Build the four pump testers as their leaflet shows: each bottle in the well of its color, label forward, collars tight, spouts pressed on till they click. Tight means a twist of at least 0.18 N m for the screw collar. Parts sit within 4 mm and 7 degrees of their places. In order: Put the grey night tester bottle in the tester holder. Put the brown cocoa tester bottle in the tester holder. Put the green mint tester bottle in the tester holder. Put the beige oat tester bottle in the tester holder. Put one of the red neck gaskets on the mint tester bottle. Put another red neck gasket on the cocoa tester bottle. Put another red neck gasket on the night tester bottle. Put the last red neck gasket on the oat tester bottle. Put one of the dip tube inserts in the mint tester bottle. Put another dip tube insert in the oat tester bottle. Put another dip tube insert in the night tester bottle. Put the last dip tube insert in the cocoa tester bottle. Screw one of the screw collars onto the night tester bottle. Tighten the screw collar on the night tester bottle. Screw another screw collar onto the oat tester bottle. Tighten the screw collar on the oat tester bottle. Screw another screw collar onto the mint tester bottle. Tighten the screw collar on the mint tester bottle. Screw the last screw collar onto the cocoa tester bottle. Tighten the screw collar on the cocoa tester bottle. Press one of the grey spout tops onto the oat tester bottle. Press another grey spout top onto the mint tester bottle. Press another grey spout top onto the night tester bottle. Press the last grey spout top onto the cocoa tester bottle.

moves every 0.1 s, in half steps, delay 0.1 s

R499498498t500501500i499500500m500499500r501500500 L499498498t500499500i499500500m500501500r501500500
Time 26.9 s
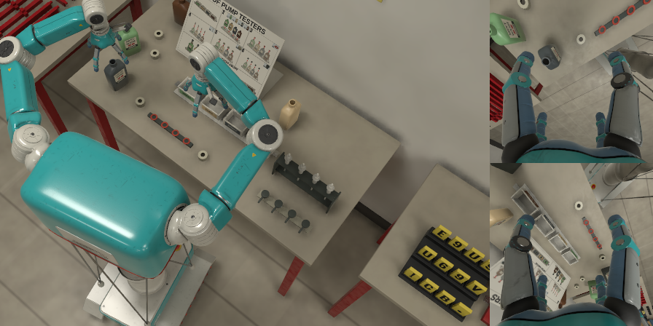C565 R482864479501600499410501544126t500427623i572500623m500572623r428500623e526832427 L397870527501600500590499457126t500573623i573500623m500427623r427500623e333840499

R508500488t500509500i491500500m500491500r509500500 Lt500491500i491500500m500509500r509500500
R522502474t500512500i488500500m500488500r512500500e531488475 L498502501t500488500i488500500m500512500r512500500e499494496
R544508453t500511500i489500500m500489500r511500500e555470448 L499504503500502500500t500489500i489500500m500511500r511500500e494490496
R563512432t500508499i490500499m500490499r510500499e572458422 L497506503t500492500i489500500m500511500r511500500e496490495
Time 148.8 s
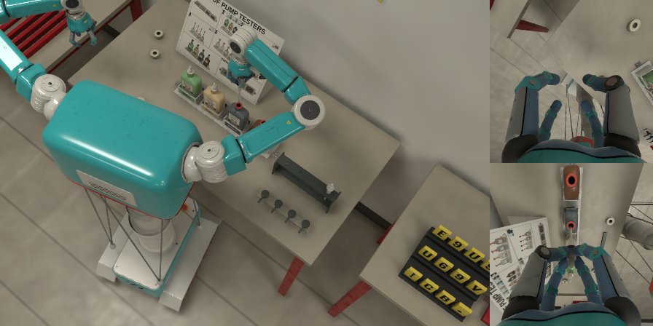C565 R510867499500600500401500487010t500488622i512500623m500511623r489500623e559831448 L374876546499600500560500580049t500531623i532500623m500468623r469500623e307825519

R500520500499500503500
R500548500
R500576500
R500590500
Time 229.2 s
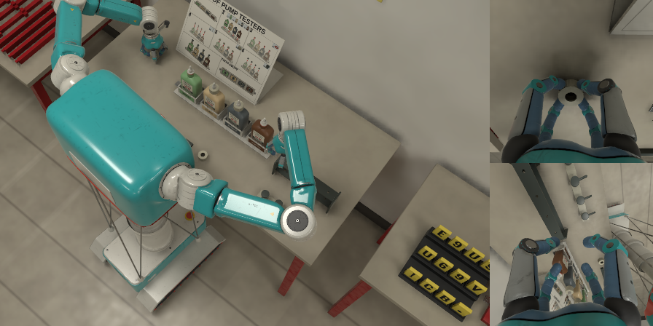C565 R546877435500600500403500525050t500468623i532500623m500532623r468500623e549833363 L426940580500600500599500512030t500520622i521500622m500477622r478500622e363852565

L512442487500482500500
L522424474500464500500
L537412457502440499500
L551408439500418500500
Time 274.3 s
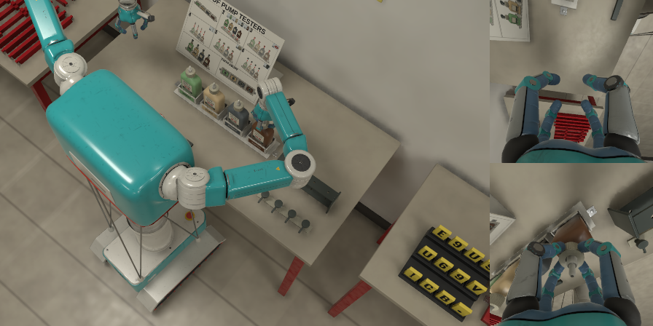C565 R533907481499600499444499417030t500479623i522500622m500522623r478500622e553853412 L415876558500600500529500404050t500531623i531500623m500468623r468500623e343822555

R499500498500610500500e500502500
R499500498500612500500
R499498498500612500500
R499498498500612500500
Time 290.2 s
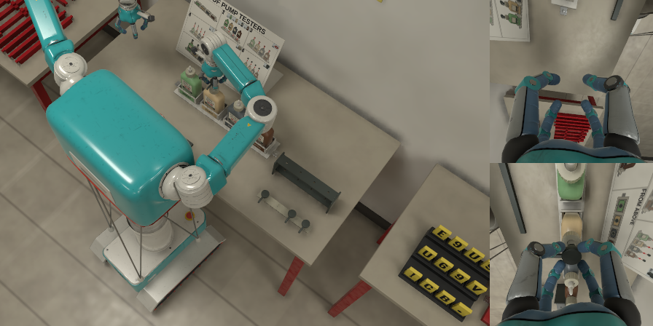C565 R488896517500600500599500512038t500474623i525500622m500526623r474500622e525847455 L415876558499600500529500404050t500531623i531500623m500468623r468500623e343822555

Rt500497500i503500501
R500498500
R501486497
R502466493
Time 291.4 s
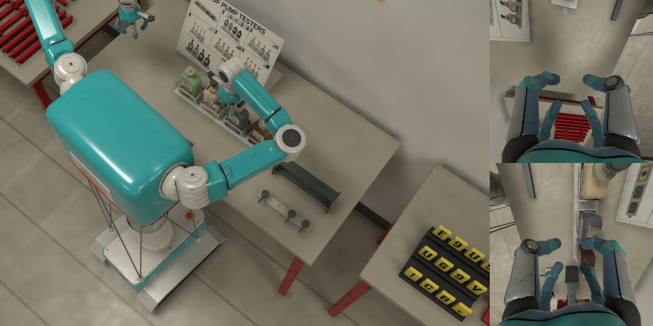C565 R504892485500600501599500512044t500471623i528500623m500529623r472500623e546847430 L415876558500600500529500404050t500531623i531500623m500468623r468500623e343822555

R553556395e536520389
R552562398
R552562398
R552562398
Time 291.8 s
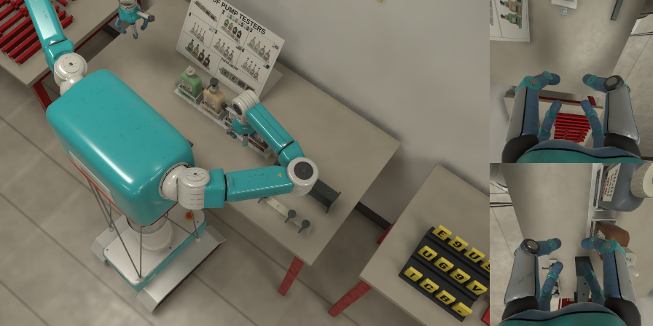C565 R517906460500600500599500512044t500471623i528500623m500529623r472500623e555853399 L415876558500600500529500404050t500531623i531500623m500468623r468500623e343822555

R552562398
R552562398
R551562400
R550560403
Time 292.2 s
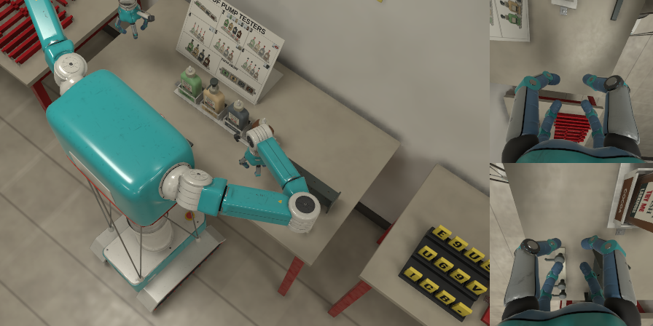C565 R527918441500600500599500512044t500471623i528500623m500529623r472500623e554853378 L415876558500600500529500404050t500531623i531500623m500468623r468500623e343822555

R541554417
R529544441
R517530467
R508514488
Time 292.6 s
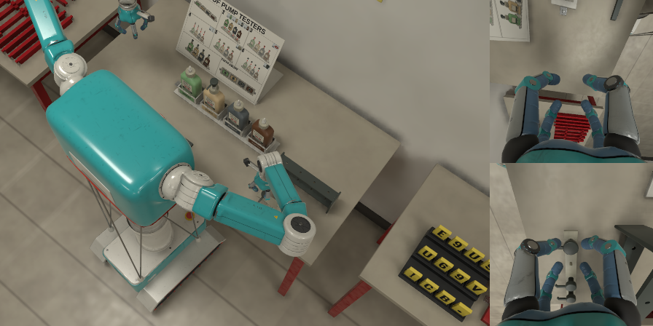C565 R535930425500600500599500512044t500471623i528500623m500529623r472500623e549850359 L415876558500600500529500404050t500531623i531500623m500468623r468500623e343822555

hold
hold
hold
hold
R498514501502500499500
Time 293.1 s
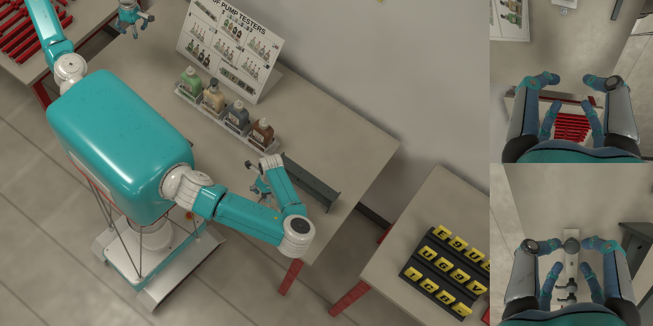C565 R535931425500600500599500512044t500471623i528500623m500529623r472500623e548850359 L415876558500600500529500404050t500531623i531500623m500468623r468500623e343822555

R498530501
R498530501
R500520500e502510510
R500510500
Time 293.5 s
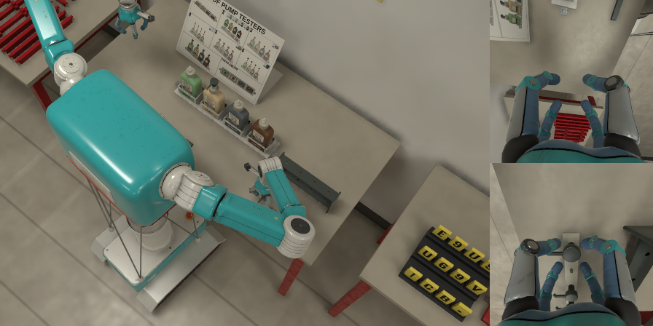C565 R535936425500600500599500512044t500471623i528500623m500529623r472500623e549853360 L415876558500600500529500404050t500531623i531500623m500468623r468500623e343822555

hold
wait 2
Rt500504500i496500500m500495500r506500500
hold
Rt500504500i496500500m500495500r506500500
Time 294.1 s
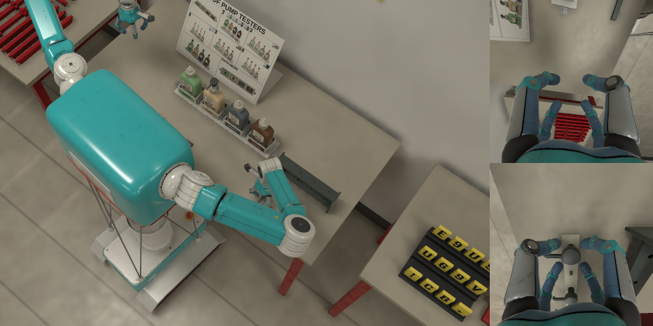C565 R535937425500600500599500512043t500472623i528500623m500528623r472500623e549853361 L415876558500600500529500404050t500531623i531500623m500468623r468500623e343822555

Rt500504500i496500500m500495500r506500500
Rt500504500i496500500m500495500r506500500
Rt500504500i496500500m500495500r506500500
Rt500504500i496500500m500495499r506500499
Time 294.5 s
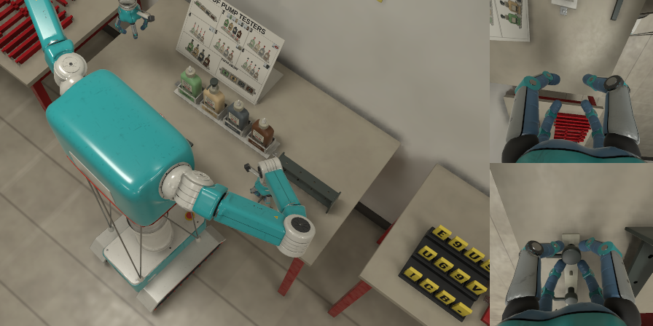C565 R535937425500600500599500512032t500477623i523500623m500522623r479500624e549853361 L415876558500600500529500404050t500531623i531500623m500468623r468500623e343822555

Rt500504500i496500500m500495500r501500499
Rt500504500i500500501m500499500
Rt500502499i496500498m500496498r506500497
Rt500506497i490500495m500489494r514500494
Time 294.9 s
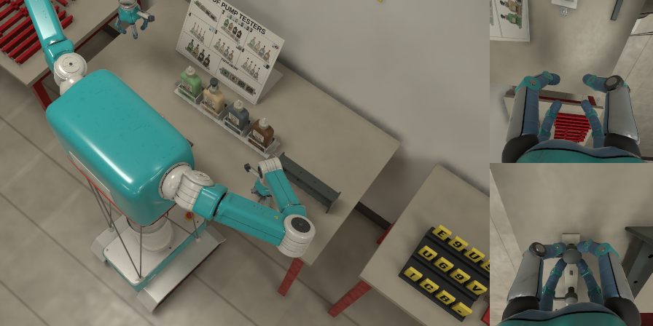C565 R535937425500600500599500512026t500481623i521500624m500520624r481500623e549853360 L415876558500600500529500404050t500531623i531500623m500468623r468500623e343822555

Rt500508496i486500493m500485493r516500493
R497490499i487500494m500487494r515500494
R497472499i488500495r514500494
R500446500
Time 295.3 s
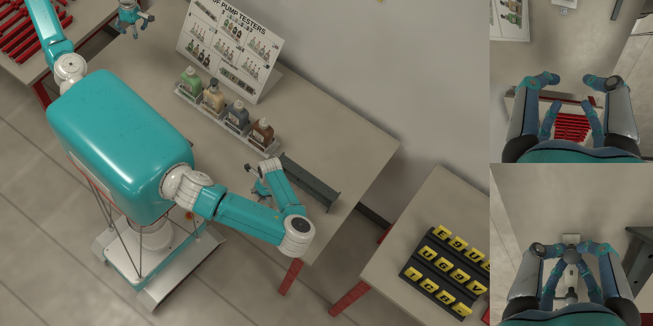C565 R535937425500600500599500512024t500481623i519500622m500518623r483500623e549853360 L415876558499600500529500404050t500531623i531500623m500468623r468500623e343822555

R500420500
R499404498
R499400498t500508496i487500494m500487494r514500493
R497416499t500510495i486500493m500485493r516500492
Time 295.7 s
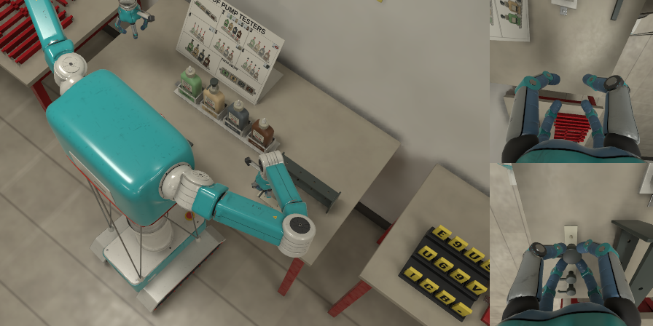C565 R535919425500600500599499512024t500481623i519500622m500518623r483500623e547841357 L415876558499600500529500404050t500531623i531500623m500468623r468500623e343822555

R497440499t500511495i484500493m500483492r518500491
R500464500t500509496i486500494m500485493r516500492
Rt500507496i489500495m500488494r513500494
R500496500
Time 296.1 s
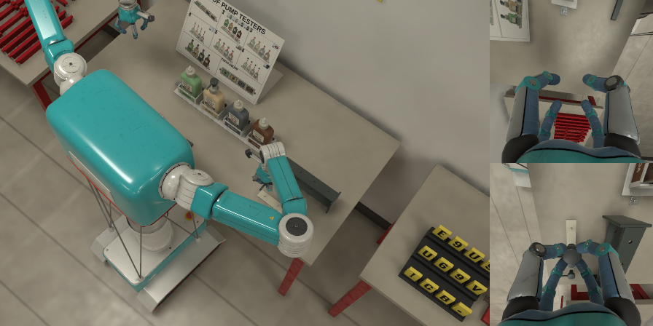C565 R535908425500600500599500512023t500481622i519500622m500518623r483500623e546836356 L415876558500600500529500404050t500531623i531500623m500468623r468500623e343822555

hold
Rt500508497m500488495
B500500505
B500500518
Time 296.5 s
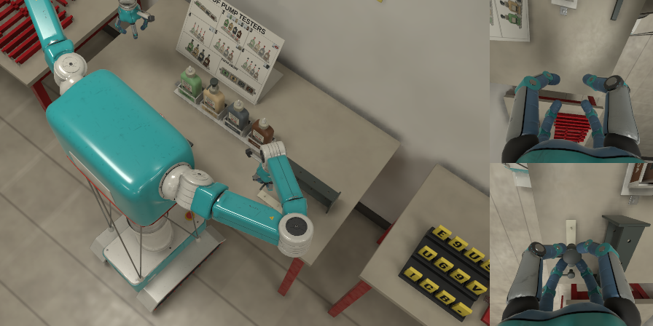C565 R535908425500600500599500512024t500481622i519500622m500518622r483500623e546836356 L415876558500600500529500404050t500531623i531500623m500468623r468500623e343822555

L497498499 B500500537
R497496499500498500500 B500501550
R499496503 L497498499 B500502552
L498498501 B500503546
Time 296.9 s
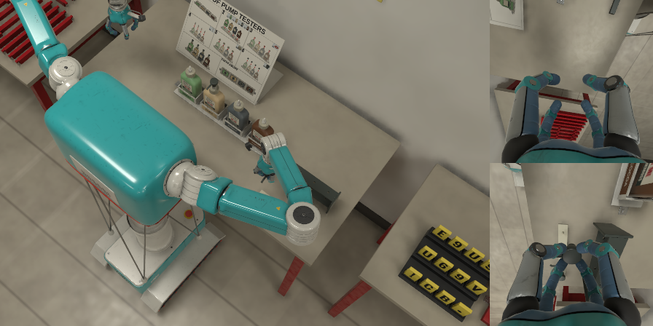C565 R536908437500600500597500523024t500481623i519500622m500519623r483500623e556836371 L402876556500600500539500408050t500531623i531500623m500468623r468500623e329822544

R500498500 B500505530
hold
R500498496 L504496499
hold
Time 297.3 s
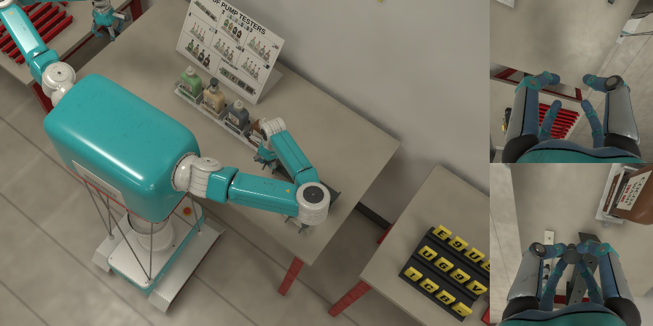C565 R536908445500600500595500530024t500481623i519500622m500519623r483500623e559836378 L394877555499600500546500411050t500531623i531500623m500468623r468500623e324822538

hold
hold
hold
R488490513 B500500500
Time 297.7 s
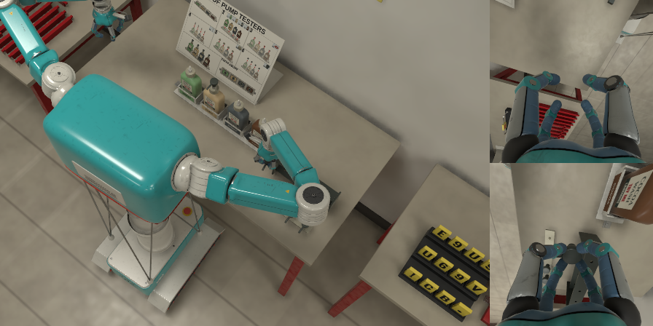C565 R536908444500600500595500530024t500481623i519500622m500519623r483500623e559836378 L395876555500600500546500411050t500531623i531500623m500468623r468500623e324822538

R474480532500502500500
R456468556
R441460575500504500500
R431456587500506500500
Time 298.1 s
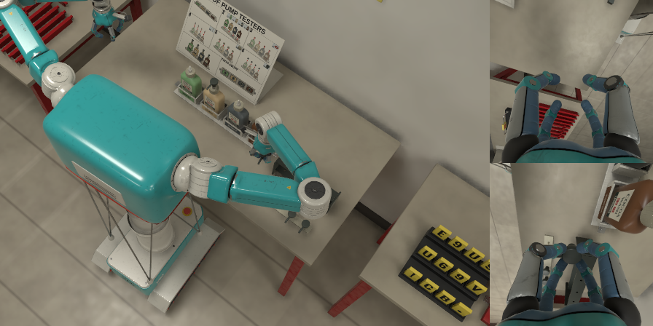C565 R529903453500600500596500529024t500481623i519500622m500519623r483500623e563842392 L395876554499600500546500411050t500531623i531500623m500468623r468500623e324822538

R425456592500506500500
R422458595500506500500
R423462595500506500500
R423462595501506502500e460490632
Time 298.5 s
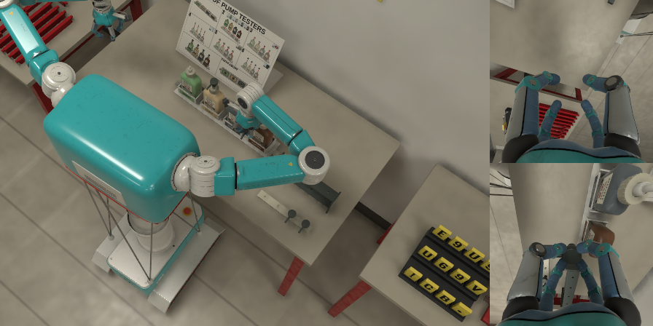C565 R515896471500600500597500525024t500481623i519500622m500519623r483500623e562846416 L395876555499600500546500411050t500531623i531500623m500468623r468500623e324822538

R423464595501506502500e450484623
R423462595500506500500
R423466595500508500500t500509496i488500495m499486494r514500494
R423470595503508501500t500508496i489500495m499487494r513500494
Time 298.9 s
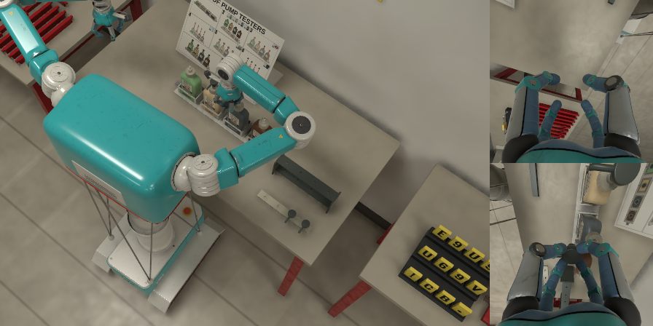C565 R497887494500600499598500520024t500481623i519500622m500519623r483500623e548842449 L395876555499600500546500411050t500531623i531500623m500468623r468500623e324822538

R422476597503506501500t500509496i488500495m499486494r514500494
R422484597502506499500t500510495i486500494m499485493r516500493
R422492597502506499500t500511495i484500493m499483492r518500492
R423496595t500512494m499482491r518500490
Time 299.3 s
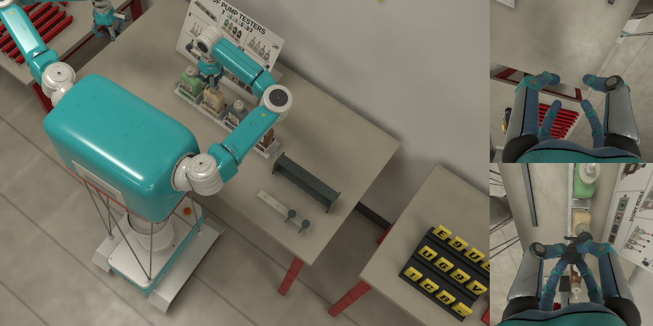C565 R481883516500600500599500515023t500481622i519500622m500518623r483500623e528839467 L395876555499600500546500411050t500531623i531500623m500468623r468500623e324822538

R429498588501504502500m499482491
R445502569m499482491
R463506547
R482504524
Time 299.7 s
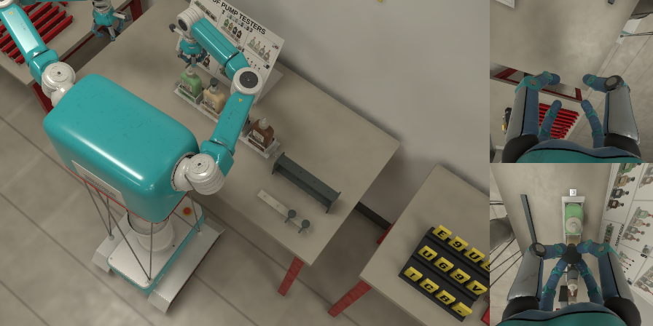C565 R467884533500600499599501512023t500482622i519500622m500518623r483500623e509839476 L394876555499600500546500411050t500531623i531500623m500468623r468500623e324822538

R495500509502500499500t500508496i489501495m499488494r512501494
Rm499488494
Ri489501495m499488494
Ri489501495m499487494r513501494
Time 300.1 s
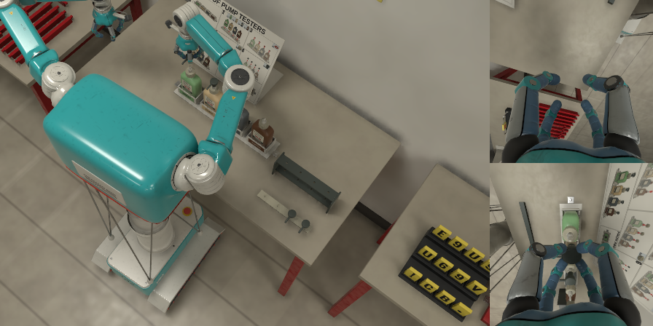C565 R466885535500600500599500512023t500481622i519500622m500518623r483500623e508839477 L395876555499600500546500411050t500531623i531500623m500468623r468500623e324822538

hold
hold
R500508494
R498518490
R499524492502502499500
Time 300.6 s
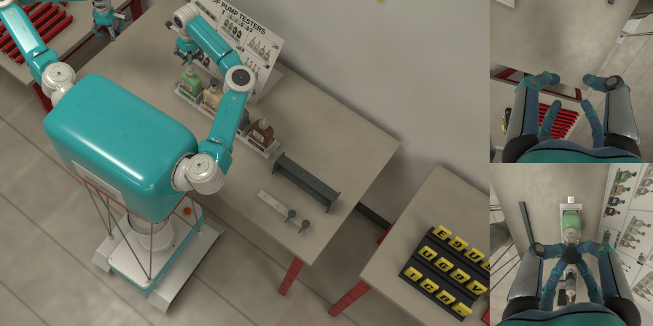C565 R466886535500600500599500512023t500481622i519500622m500518623r483500623e508839477 L394876555500600500546500411050t500531623i531500623m500468623r468500623e324822538

R499524496
R499524498
R499522498
R499520498
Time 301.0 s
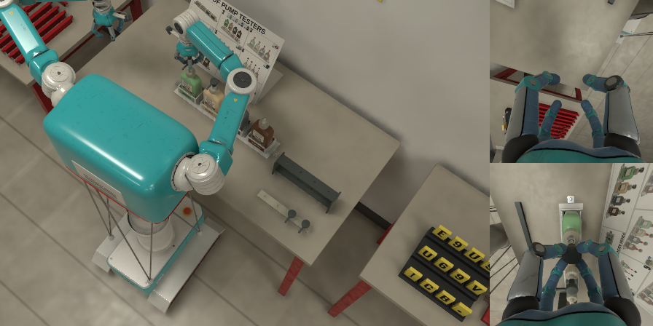C565 R466892534500600501599500511023t500481622i520500622m500518623r483500623e510843476 L395876555500600500546500411050t500531623i531500623m500468623r468500623e324822538

R497516499
R497508499
hold
hold
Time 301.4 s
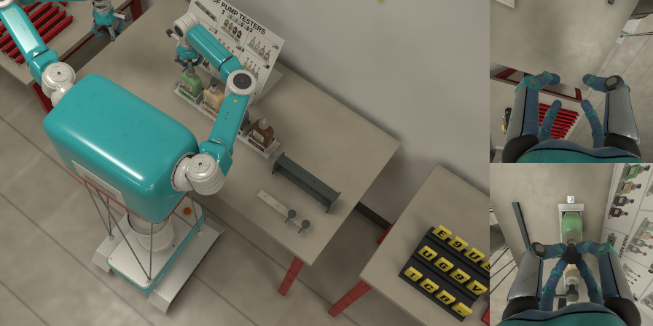C565 R465895534500600501599500512024t500481622i520500622m500518623r483500623e509845476 L395876555499600500546500411050t500531623i531500623m500468623r468500623e324822538

R499500498t500510496i485501494m499485493r516501493
R499504498t500515492i478501488m499477487r524501487
R499508498t500517491i476501487m499475486r526501485
R499510498i476501486m499475485
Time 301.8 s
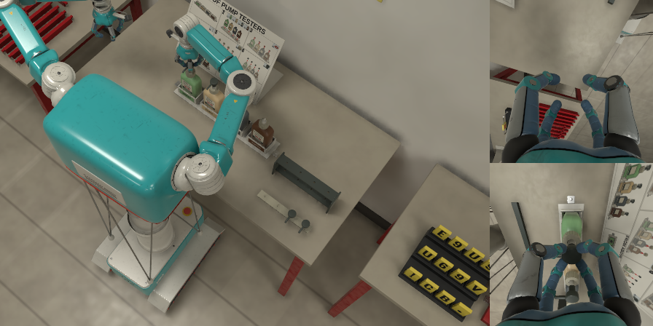C565 R465896534500600501599500511023t500482622i519500622m500518622r483500623e510845476 L395876555500600500546500411050t500531623i531500623m500468623r468500623e324822538

R502514499t500519489i473501484m499472483r529501482
R502520499t500521487i470501481m499470479r531501478e502504499
R500520500t500523485i468501478m499467476r534501475
R499522498t500522486m500467477r534500474
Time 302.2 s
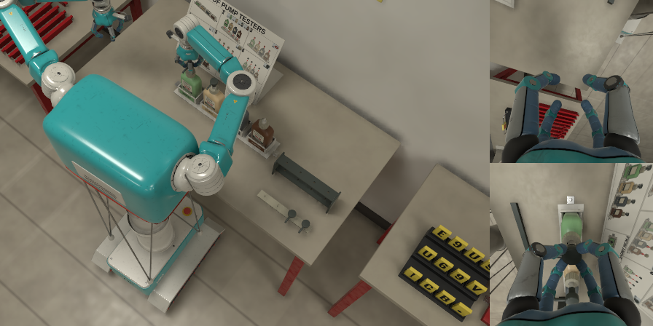C565 R465897534500600501599500512022t500482622i519500622m500518622r483500623e510845476 L394876554500600500546500411050t500531623i531500623m500468623r468500623e324822538

Rr534500475
R502520499
R502512499
R502504499
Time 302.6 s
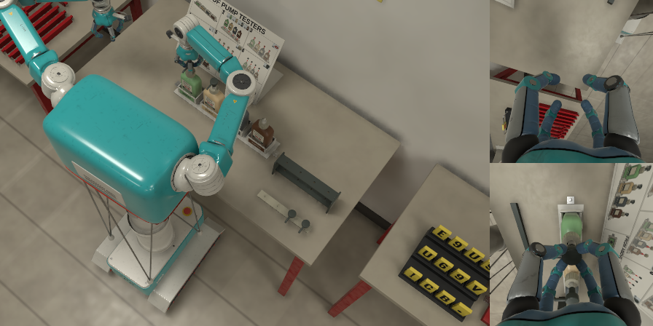C565 R465896534500600501599500512022t500482621i519500622m500518622r484500622e510845476 L394876554500600500546500411050t500531623i531500623m500468623r468500623e324822538

R502496499
R501490497
R499486498
R499484498t500517491i474500485m500474484r528500482
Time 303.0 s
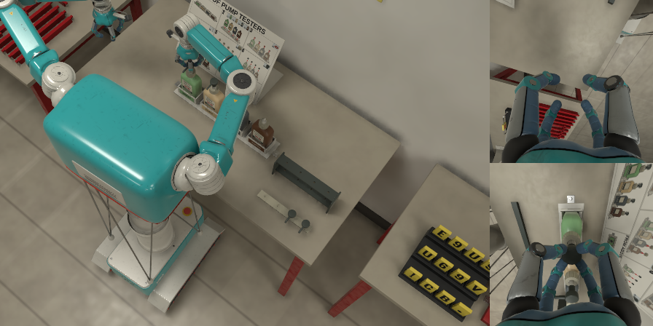C565 R466895534500600501599500512022t500482621i519500622m500518622r484500623e510844476 L395876555499600500546500411050t500531623i531500623m500468623r468500623e324822538

Rt500515492i476500487m500476486r526500484
hold
Rt500516492
hold
